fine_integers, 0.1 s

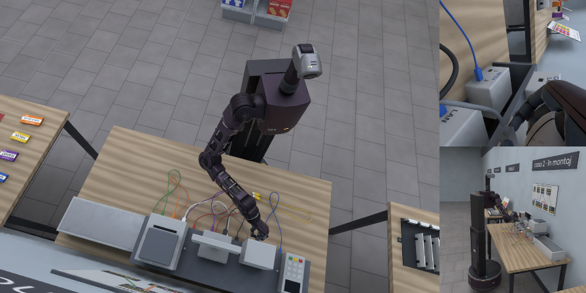R 531 -108 963, 64 -24 -73, 32 95 -3, 6, tips 15 25 92, 15 49 94, 5 38 53, -9 35 47, -18 35 43. Base. Camera 631 -369 2210, -42 10 -90, 11 99 6
53099,-10768,96255,3812,23655,-1881,589,1454,2490,9167,1503,4892,9390,526,3787,5254,-873,3484,4729,-1821,3467,4326,0,0,0

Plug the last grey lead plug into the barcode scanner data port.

53480,-10969,96356,3823,23643,-1870,0,1578,4742,7594,2233,2145,6879,528,3790,5246,-889,3500,4698,-1788,3471,4336,0,-2,0
